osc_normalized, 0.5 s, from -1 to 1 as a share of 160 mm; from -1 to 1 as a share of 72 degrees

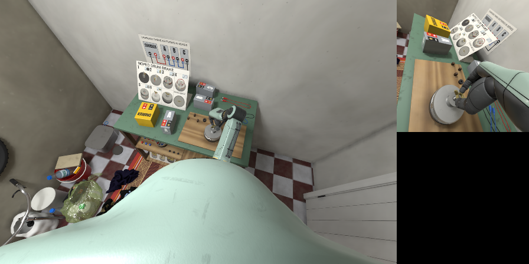R 618 -62 148, -1 -1 -100, 81 58 -1, 7, tips 20 37 148, 21 72 149, 8 54 76, -14 52 67. Camera 97 5 928, 51 3 -86, 7 -100 0

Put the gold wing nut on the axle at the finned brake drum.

[0.008, 0.010, -0.078, -0.019, 0.010, 0.000, 1.00, 0.000, 0.000, 0.000, 0.000, 0.000, 0.000, 0.000, 0.000, 0.000, 0.000, 0.000, 0.000]
